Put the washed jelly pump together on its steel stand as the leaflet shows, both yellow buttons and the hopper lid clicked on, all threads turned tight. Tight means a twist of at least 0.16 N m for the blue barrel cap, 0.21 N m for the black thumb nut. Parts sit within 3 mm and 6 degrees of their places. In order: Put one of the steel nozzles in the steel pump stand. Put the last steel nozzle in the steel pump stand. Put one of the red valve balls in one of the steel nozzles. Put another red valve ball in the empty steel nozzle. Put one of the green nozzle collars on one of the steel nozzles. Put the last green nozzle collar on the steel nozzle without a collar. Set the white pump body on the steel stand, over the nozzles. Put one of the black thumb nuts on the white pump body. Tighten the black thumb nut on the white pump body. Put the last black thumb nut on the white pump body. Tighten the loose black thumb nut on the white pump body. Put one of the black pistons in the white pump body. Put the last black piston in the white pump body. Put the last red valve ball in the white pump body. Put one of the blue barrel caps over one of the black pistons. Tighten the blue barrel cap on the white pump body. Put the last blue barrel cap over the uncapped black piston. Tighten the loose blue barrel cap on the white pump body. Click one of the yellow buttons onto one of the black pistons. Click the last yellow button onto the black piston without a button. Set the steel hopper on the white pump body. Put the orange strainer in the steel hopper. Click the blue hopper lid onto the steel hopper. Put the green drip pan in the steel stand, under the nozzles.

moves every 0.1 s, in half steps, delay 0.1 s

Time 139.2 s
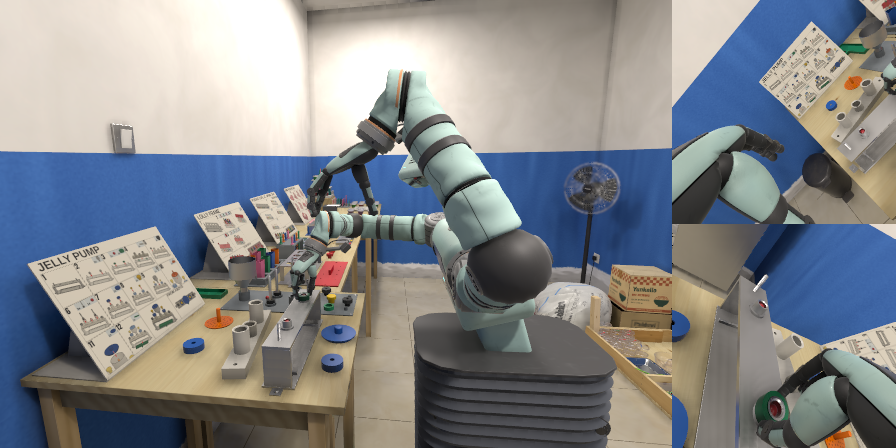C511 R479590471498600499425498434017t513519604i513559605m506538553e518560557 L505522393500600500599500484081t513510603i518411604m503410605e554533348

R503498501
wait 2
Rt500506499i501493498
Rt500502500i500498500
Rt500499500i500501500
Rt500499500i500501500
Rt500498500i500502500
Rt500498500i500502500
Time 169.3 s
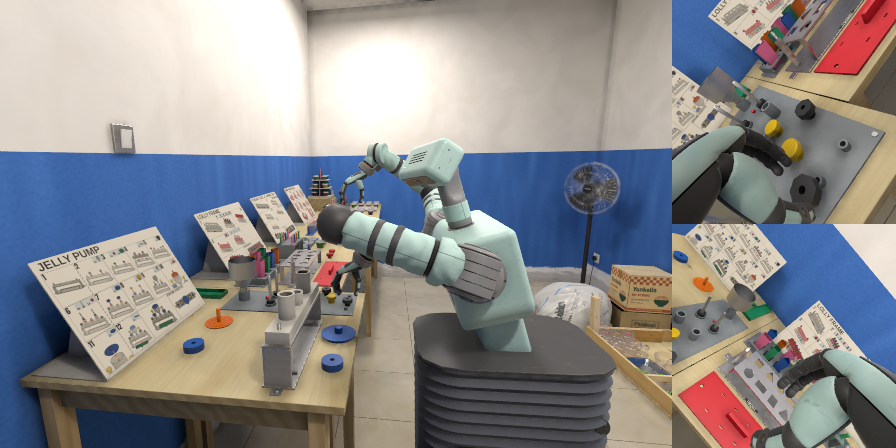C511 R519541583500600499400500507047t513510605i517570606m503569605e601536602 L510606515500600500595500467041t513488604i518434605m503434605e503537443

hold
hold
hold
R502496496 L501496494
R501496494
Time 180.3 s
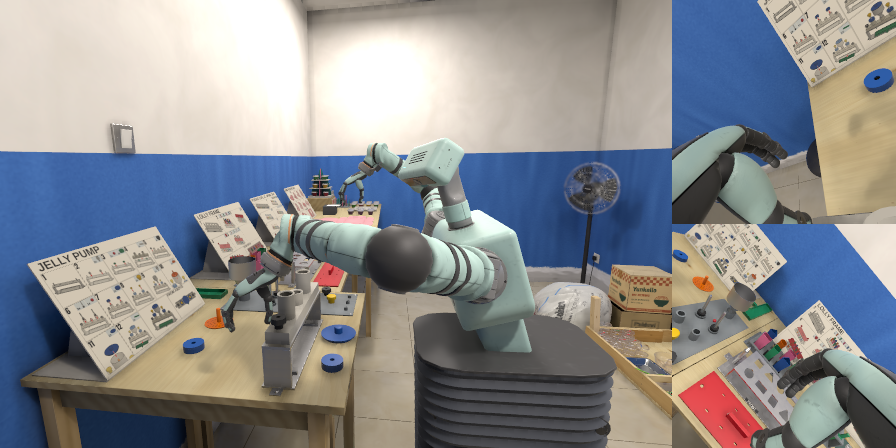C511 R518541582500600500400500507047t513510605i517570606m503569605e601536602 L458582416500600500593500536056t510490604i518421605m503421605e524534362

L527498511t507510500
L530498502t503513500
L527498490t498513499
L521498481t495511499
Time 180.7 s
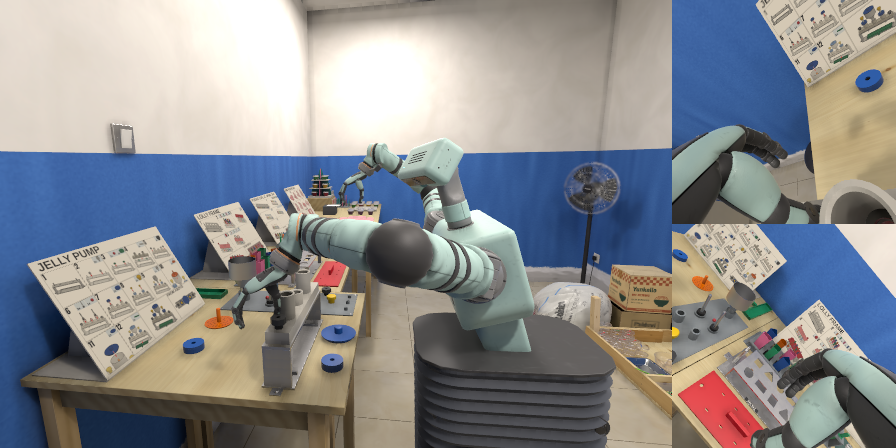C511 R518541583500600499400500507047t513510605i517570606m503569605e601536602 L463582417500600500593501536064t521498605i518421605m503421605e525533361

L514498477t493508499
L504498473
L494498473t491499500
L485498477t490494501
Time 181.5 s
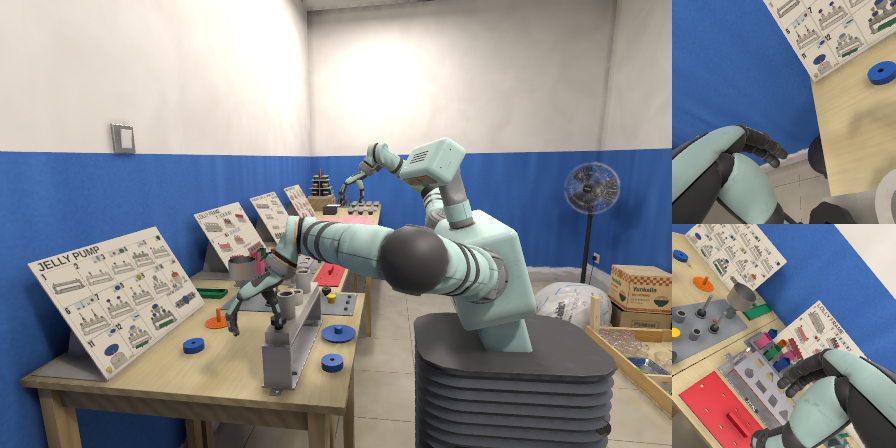C511 R518541582500600500400500507047t513510605i517570606m503569605e601536602 L459582411500600500593500536066t504500603i518421605m503421605e527534360

L494496523t507495501
L502496525t509498501
L511498524t510502501
L520498520t509506501
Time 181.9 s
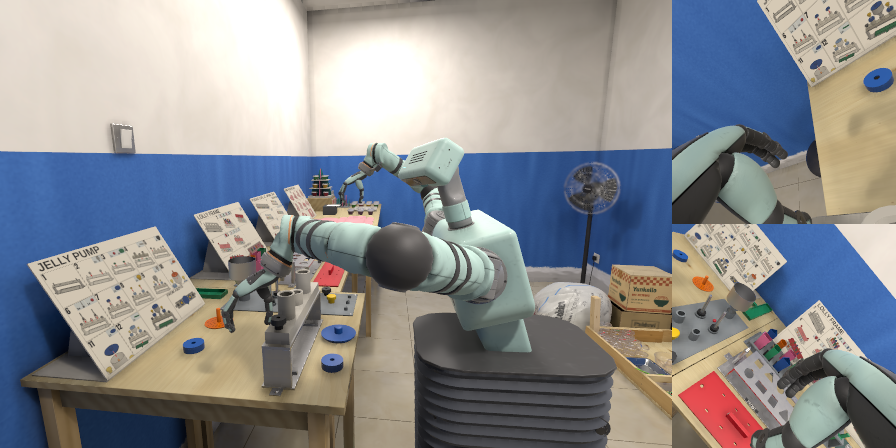C511 R518541582500600500400500507047t513510605i517570606m503569605e601536602 L458582416500600500593500536055t510489604i518421605m503421605e524534362

L527498511t507510500
L528498503t503513500
L528498491t498513499
L522498483t495512499
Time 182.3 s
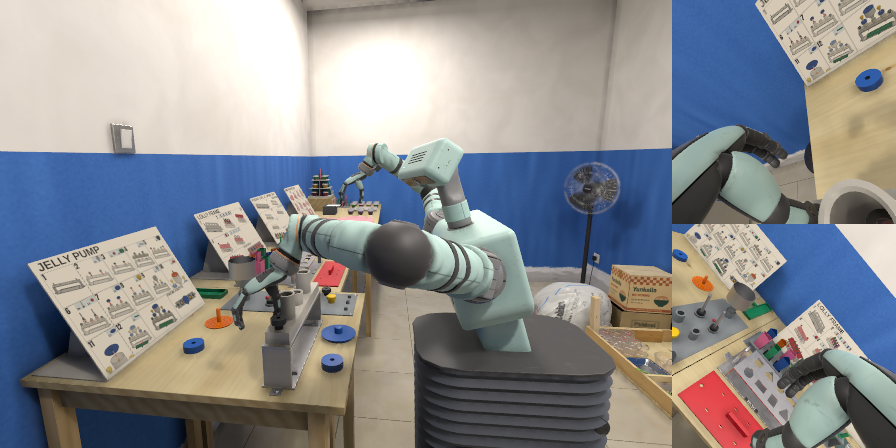C511 R518541583500600499400500507047t513510605i517570606m503569605e601536602 L463582417500600500593500536064t521498605i518421605m503421605e525533361

L512498475t493509499
L503498472t491505499
L492498474t490499500
L485496477t490494501
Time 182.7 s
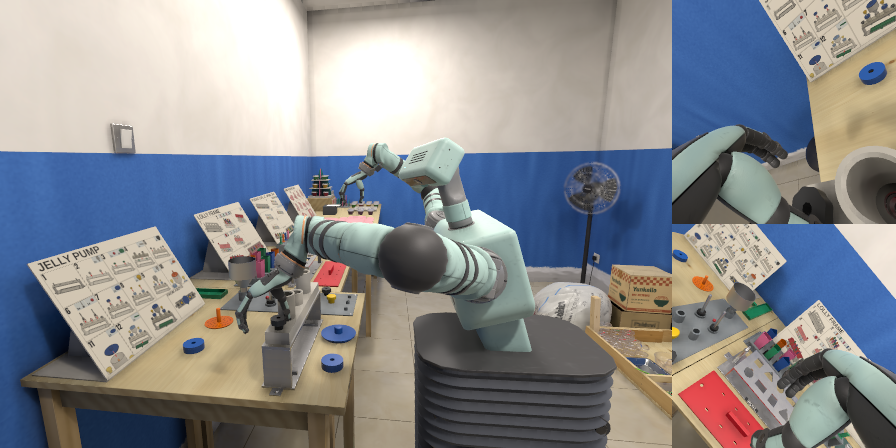C511 R519541583500600499400500507047t513510605i517570606m503569605e601536602 L464582413500600500593500536077t516511603i518421605m503421605e528534358

L477498484t492491501
L472500494t497489501
L476500506t502489501
L482496516t505492501
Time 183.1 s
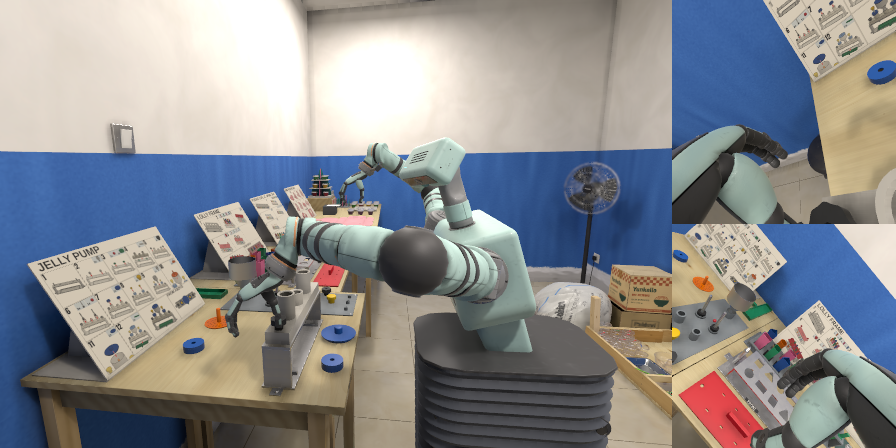C511 R518541582500600500400500507047t513510605i517570606m503569605e601536602 L459583411500600500593500536067t504501603i518421605m503421605e527535359

L492496524t507495501
L501496528t509498501
L512496526t510502501
L520498520t509506501
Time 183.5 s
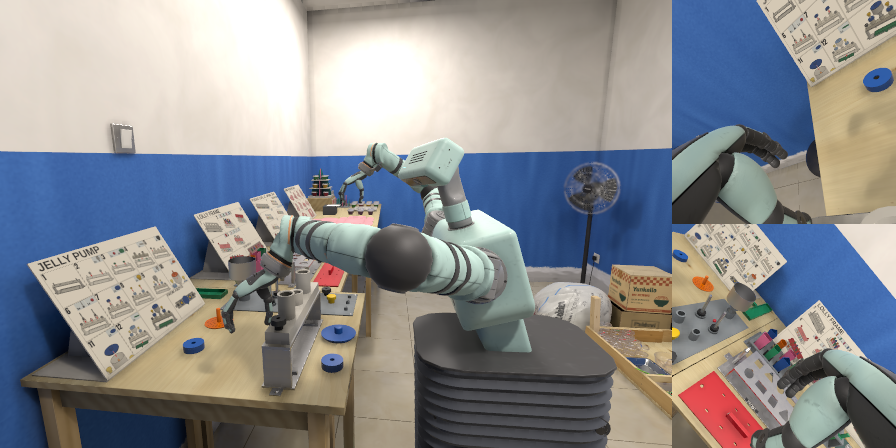C511 R518541582500600500400500507047t513510605i517570606m503569605e601536602 L458582416500600500593500536056t511490604i518421605m503421605e523534362

L527500511t507510500
L529498500t503512500
L527498490t498512499
L521498481t495510499
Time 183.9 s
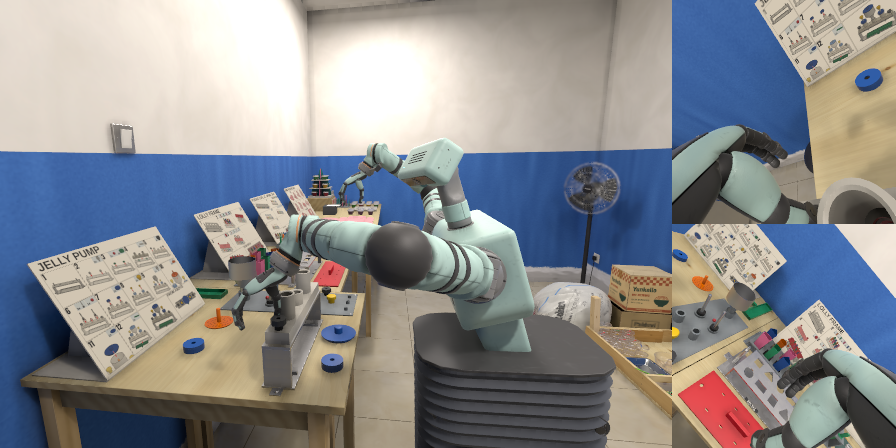C511 R518541583500600499400500507047t513510605i517570606m503569605e601536602 L463583417500600500593500536064t521498605i518421605m503421605e525534361

L514498477t493508499
L504498473t492504499
L492498474t491499500
L486498475t489494501
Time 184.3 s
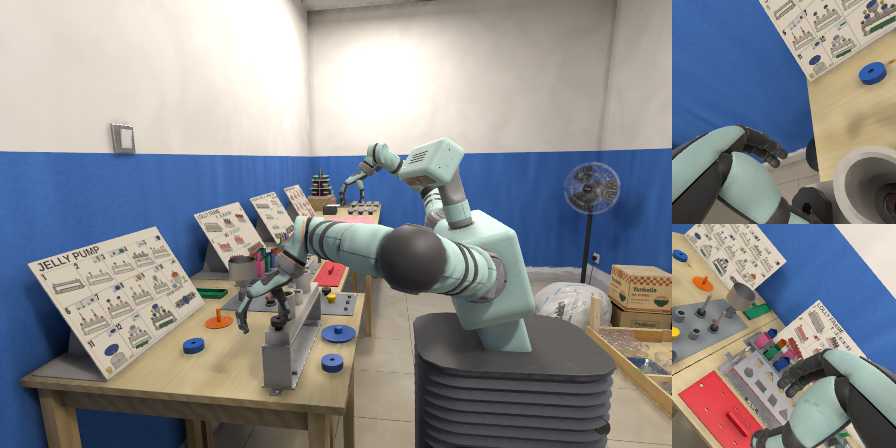C511 R519541583500600499400500507047t513510605i517570606m503569605e601536602 L464583413500600500593500536077t518511603i518421605m503421605e528534358

L486498483t490490501
Lt495488501
Lt500489501
Lt503491501
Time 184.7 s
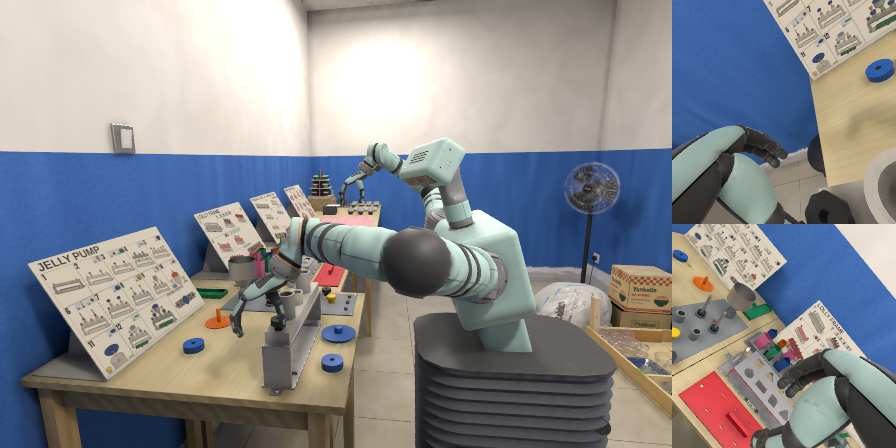C511 R518541582500600500400500507047t513510605i517570606m503569605e601536602 L462583411500600500593500536068t506502603i518421605m503421605e529535358

Lt505494501
Lt506495501
Lt507495501
L491496501t508495502
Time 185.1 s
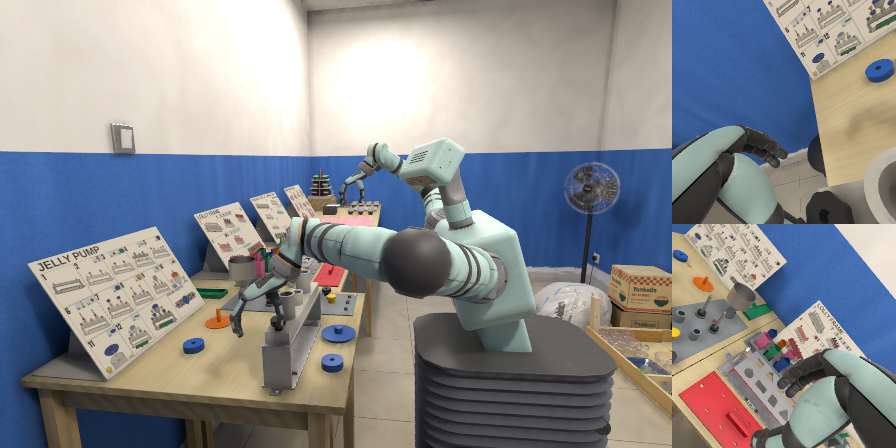C511 R519541582500600500400500507047t513510605i517570606m503569605e601536602 L463583411500600500594500535066t507500604i518421605m503421605e529535358

L481496503t509495502
L478498510t510496502
L480498518t512495501
L488498525t514493501
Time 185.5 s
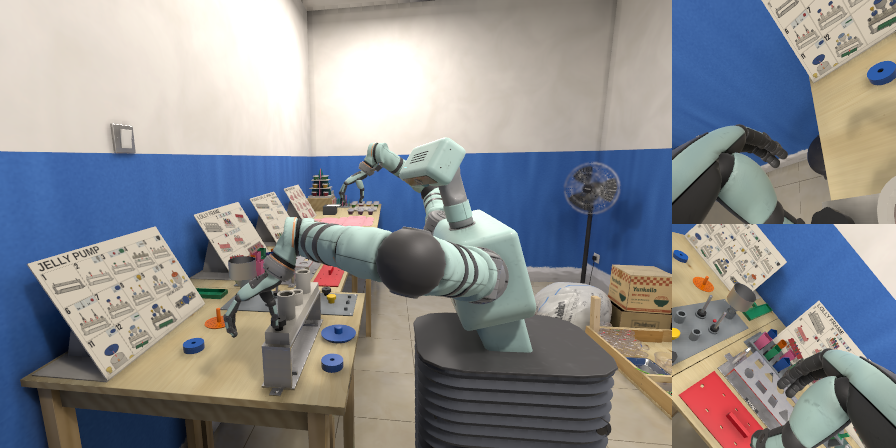C511 R519540582500600500400500507047t513510605i517570606m503569605e601536602 L459583411500600500594500535065t504499604i518421605m503421605e526535360

L496498531t517496501e482490519
L510496529t515502500
L519492521t501505500
L524494518t494505500
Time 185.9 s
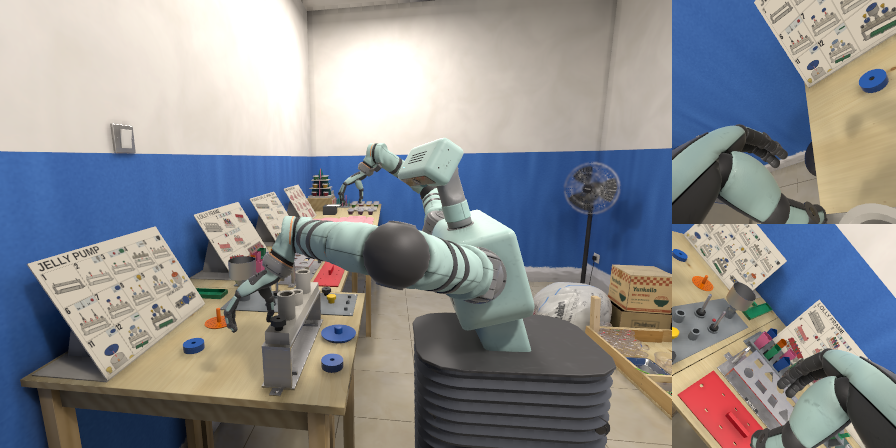C511 R518541583500600499400500507047t513510605i517570606m503569605e601536602 L459583418500600499593500536061t521495605i518421605m503421605e523533363

L524498522500498500500t492499499i500503500m500502500
L523498514500492500500t495492499i500509500m500508500
L526498500500486500500t498490499i500513500m500512500
L528496491500482500500t499495500i500506500m500511500
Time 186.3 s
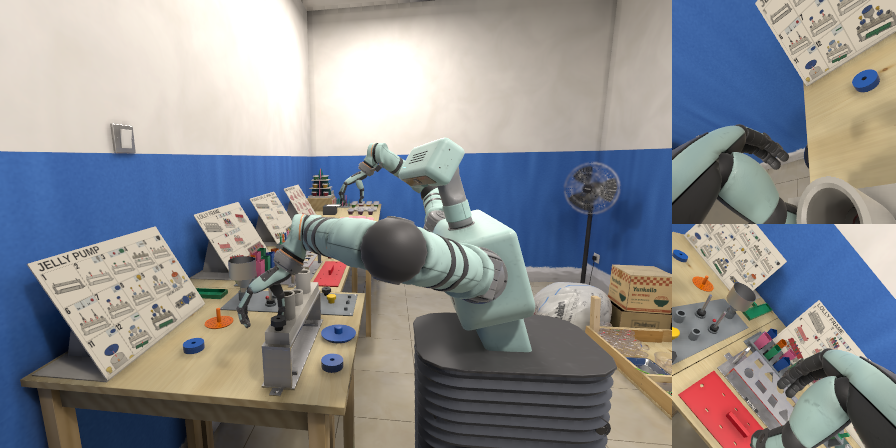C511 R518541582500600500400500507047t513510605i517570606m503569605e601536602 L464583420499600499591501541049t513491604i518430605m503429605e523532364

L528496489500480500500t499495500i500505500m500505500
L527496490500480500500t499498500i500502500m501500500
L525496491499484498500t500490499i500508499m500502499
L517496493499490498500t501482497i500513498m500506499
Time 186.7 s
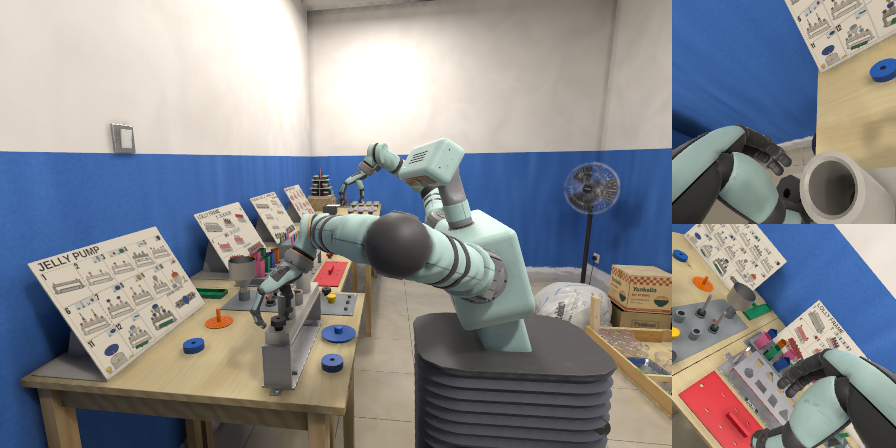C511 R519541582500600500400500507047t513510605i517570606m503569605e601536602 L470582418500600499585501553039t513486604i518435605m504433605e524530364

Lt500498500i500503500m500504500
Lt500504501i500502501m500504501
Li500497501m500504501
L501498497m500505500
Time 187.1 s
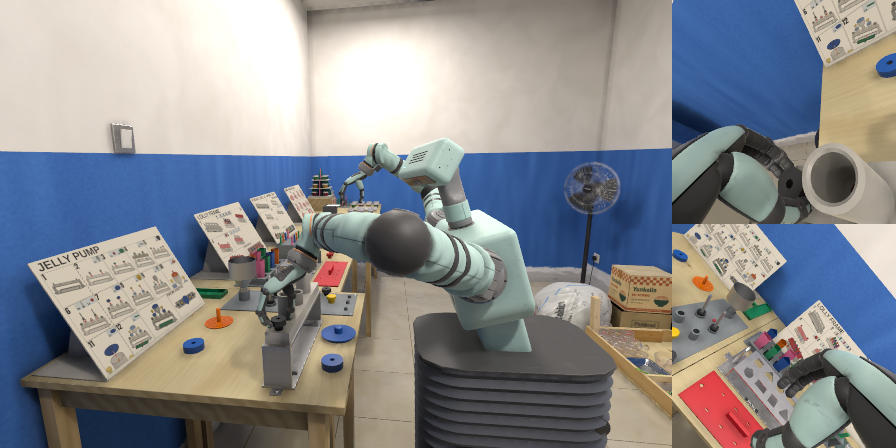C511 R518541582500600500400500507047t513510605i517570606m503569605e601536602 L471582418500600499584501555031t513484604i518440605m503439606e524530364

Lm500506500
Lm500506500
Lm500505500
Lt500491498i500505499m500503498
Lt501480495i500512497m500506497
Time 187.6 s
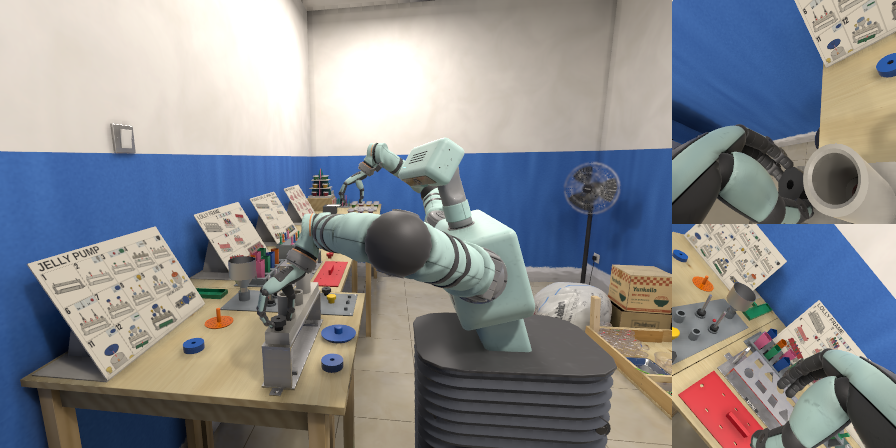C511 R518541582500600500400500507047t513510605i517570606m503569605e601536602 L471582418500600499584501555031t513485605i518438605m503444606e524530364

Lt502474492i500516496m500508496
L502496499500502500500t501481495i500509498m500507497
L502496499500528500500t501481495i499510498m501509497
L502498499502560499500
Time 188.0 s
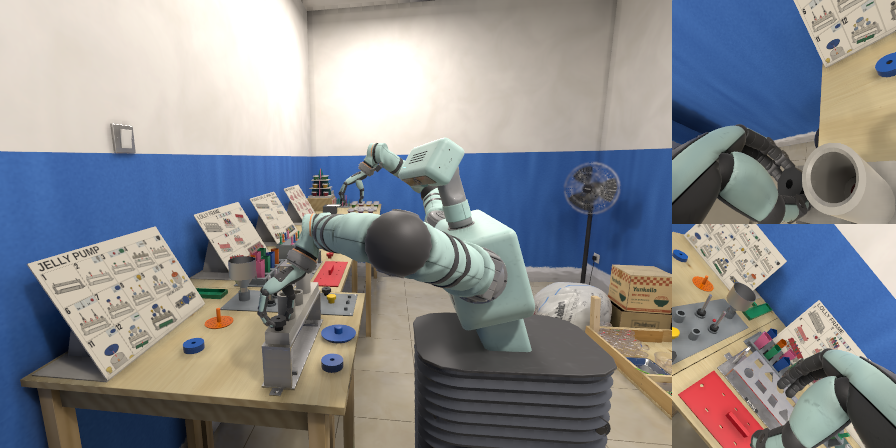C511 R518541583500600500400500507047t513510605i517570606m503569605e601536602 L471582418500600499586501552023t513480604i518444604m503445605e525531362

L503498498502574499500t500480494
L502498499501578502500t498477492i500513496m501510496
L502498499501578502500t496475491i500515495m501510496
L501498502500578500500t495473490i500516494m501510496
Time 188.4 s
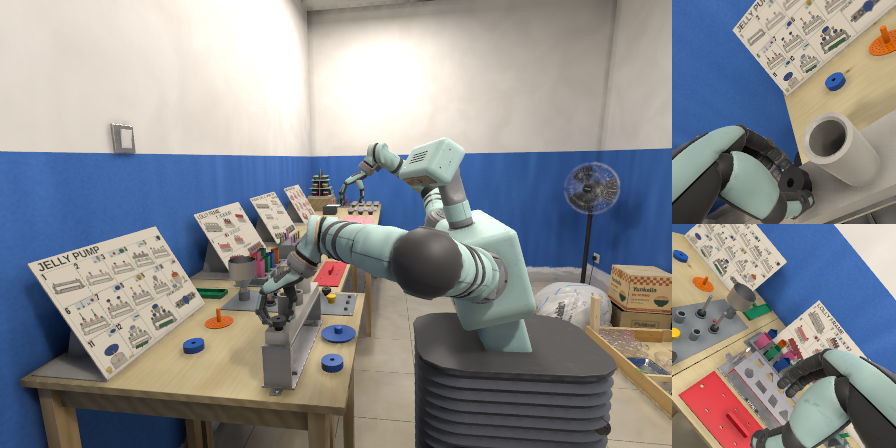C511 R519541582500600500400500507047t513510605i517570606m503569605e601536602 L471582418500600499600500500022t519480604i517443605m503446605e536536353

L502498503500580500500t494474490
L503498505500580500500
L503496505502580499500
L504496507502576499500t492475491i500518494m501507497
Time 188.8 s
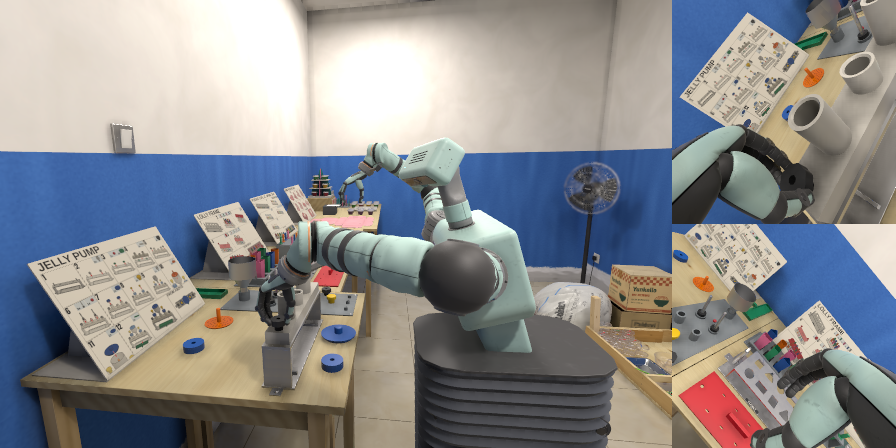C511 R518541582500600500400500507047t513510605i517570606m503569605e601536602 L470583417499600499583500445020t520478604i517442605m503448605e540538350

L505496508500550500500t490475491
hold
Lt486475490
hold
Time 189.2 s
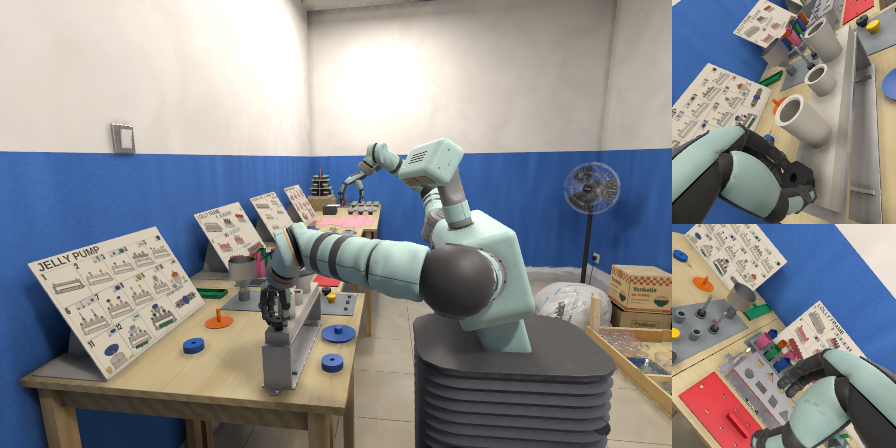C511 R518541582500600500400500507047t513510605i517570606m503569605e601536602 L470583417499600500565501424019t522478604i516442605m503450604e540538350

Lt484475490
hold
Lt490478492i501515495m501504498
Lt495492498i501506499m500502499
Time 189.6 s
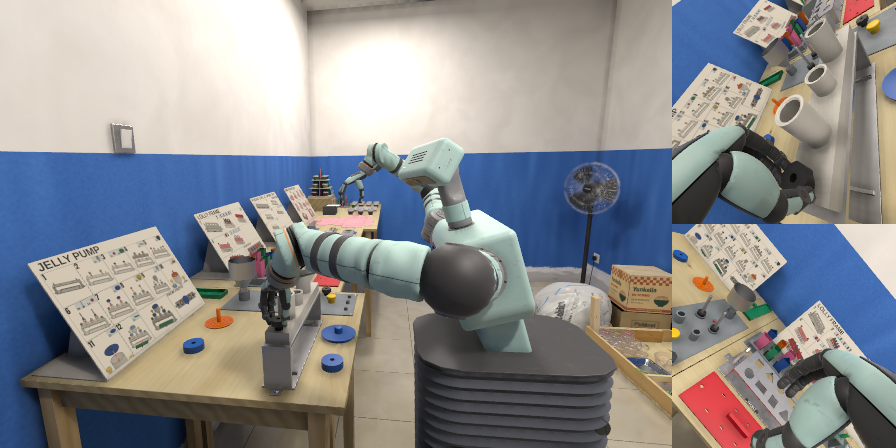C511 R518541582500600500400500507047t513510605i517570606m503569605e601536602 L470583417499600500565501424020t522478604i516441605m503450605e540538350

Lt501500500i500499500m500499500
Lt500501500i500499500
Lt500502500i500499500m500497500
L507496507502504499500t499502500i500498500m500497500
Lt498505500i500495500m500493500
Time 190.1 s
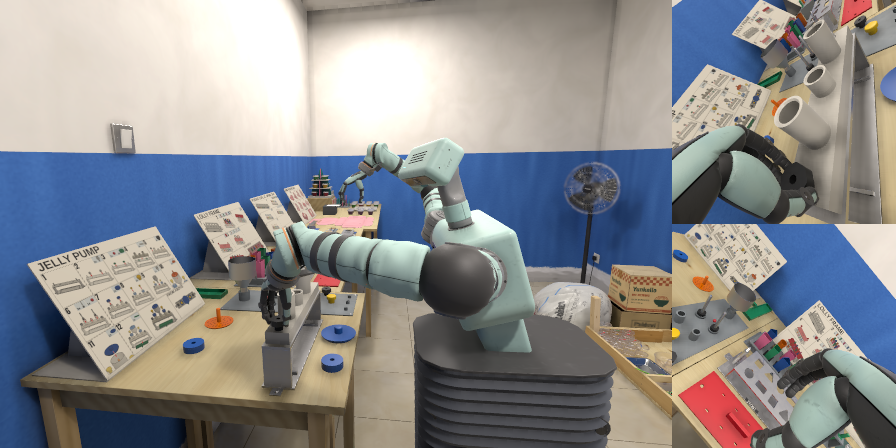C511 R518541582500600500400500507047t513510605i517570606m503569605e601536602 L470582417499600500564501423025t523481604i516439605m502448604e540538350

Lt494508500i501492500m500485500
Lt493505501i501495501m501485500
Lt493502500i501499500m501493500
Li501502500
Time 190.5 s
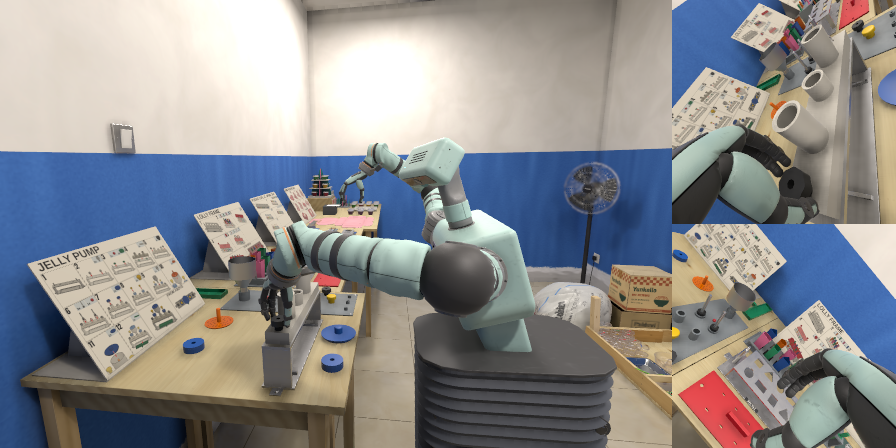C511 R519541582500600500400500507047t513510605i517570606m503569605e601536602 L471582418499600501563501423042t516487604i517433606m503433605e540538350

Lt497500500m501502501
hold
Lm500501500
hold
R501498497 L502494499
R493500483 L503478498
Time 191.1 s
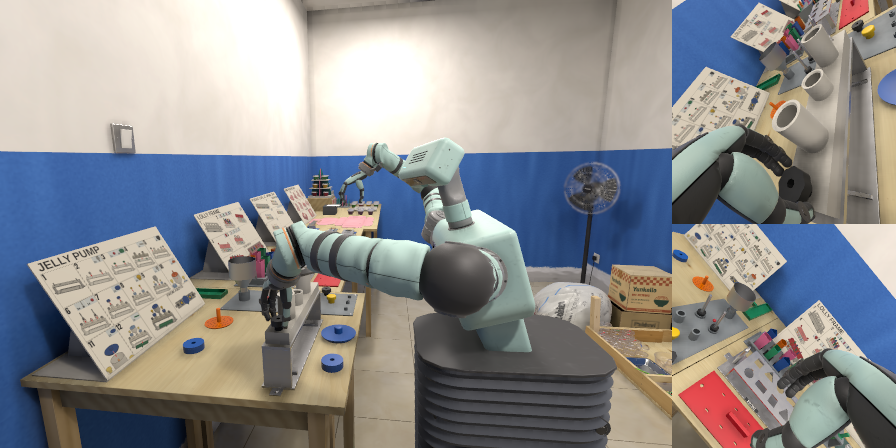C511 R518541582500600500400500507047t513510605i517570606m503569605e601536602 L471582418499600501563501423040t513487604i518435605m503435605e540538350

R484508468500498500500t500502500i500498500m500498500 L503456498498498501500
R472530446t500503500m500499500 L506430491499494498500
R462554431500496500500t500513498i500493499m500496499 L511410481500488500500
R457570423498494501500t500502500i500499500m500499500 L522402464500478500500
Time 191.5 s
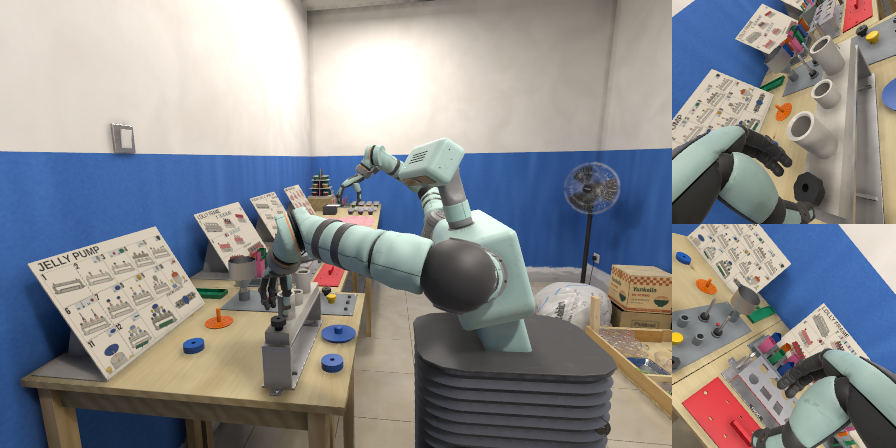C511 R513546573501600500400501506044t513512605i517568606m503568605e595535602 L471571416500600500566500425040t513487604i518435605m503435605e541536350

R456578419498494501500i500499500m500499500 L532400450500468500500
R459580419 L538406437500460500500
R460584424499496503500 L541416428500454500500
R461588430499494503500e426508493 L543428427499452498500
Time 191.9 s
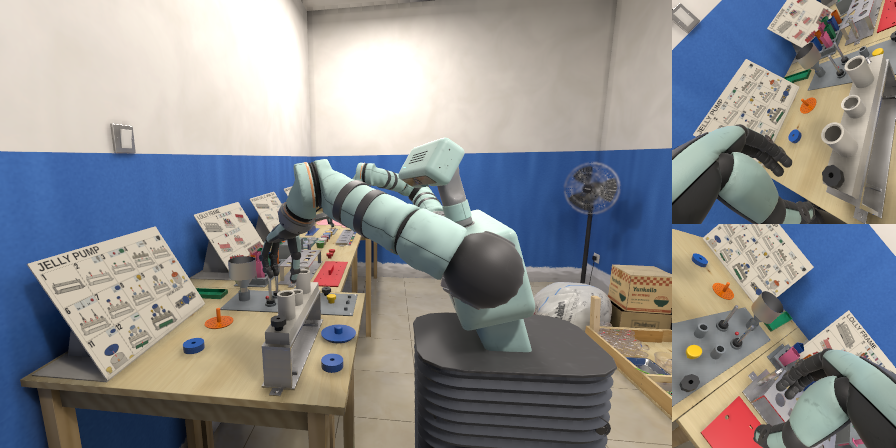C511 R504564556501600500400501503040t513514605i517566605m503567605e582535602 L478551405499600500583501444040t513487604i518435605m503435605e551535347

R465590435498494501500e427508490 L542438432499454498500
R470592443e427520490 L533462445499462498500
R475596452498496501500e431530490 L523486461499474498500
R480598463 L513498480497486499500
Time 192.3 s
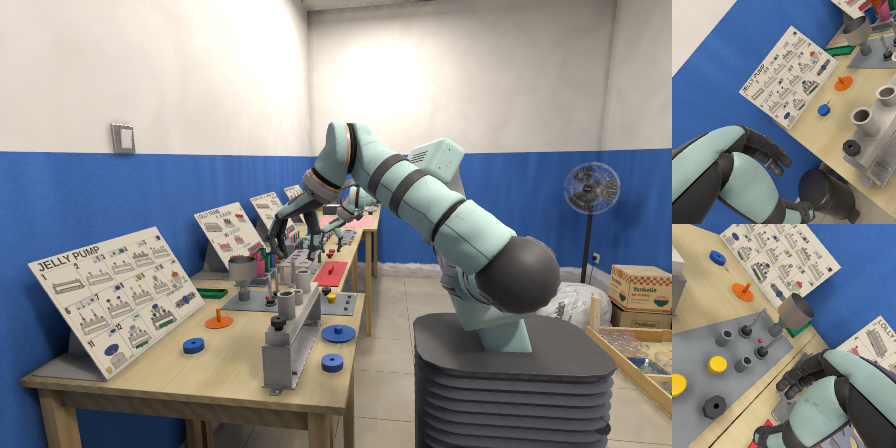C511 R496584543501600500400501499040t513513605i517566605m503566605e566539600 L486540391499600501596501472040t513487604i518435605m503435605e558536345

R485594474
R493578486
R499558496 L503496501500500500500
R503532498
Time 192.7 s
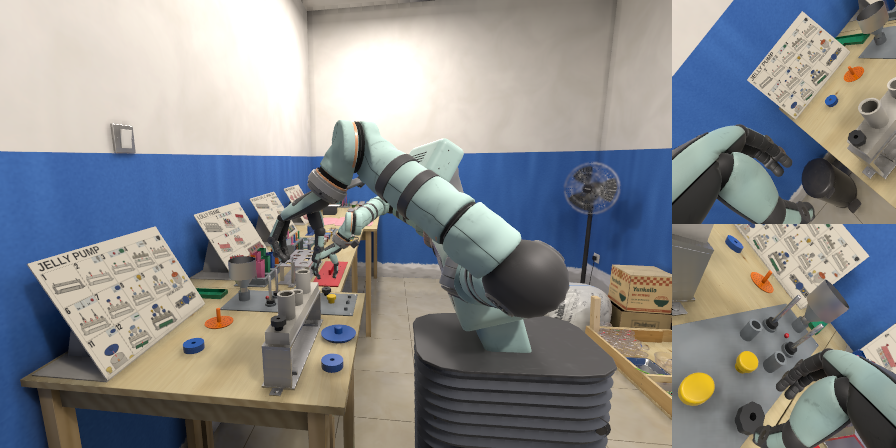C511 R493603538501600499400501498040t513513605i517566605m503566605e559546599 L486541390500600499597500475040t513487604i518435605m503435605e558536345

hold
hold
hold
hold
R501498502
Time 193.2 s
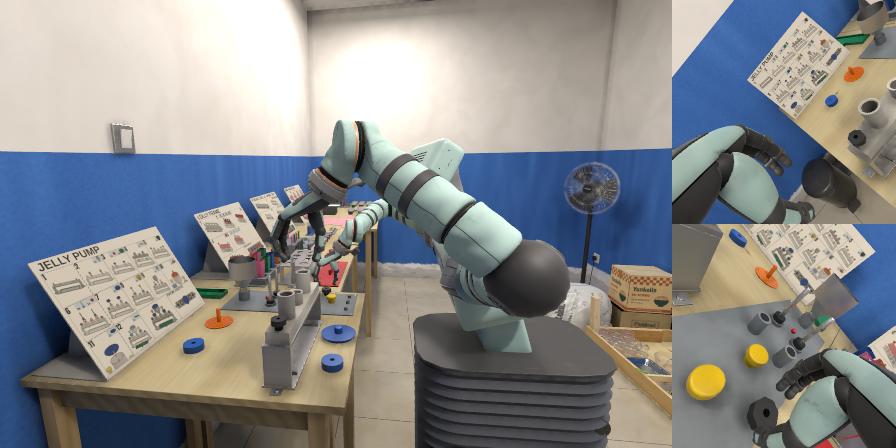C511 R493606537500600499400500498040t513513605i517566605m503566605e558547599 L487541390500600499597500475040t513487604i518435605m503435605e558536345

R501498504 L505498504
R502498506
hold
L501496502
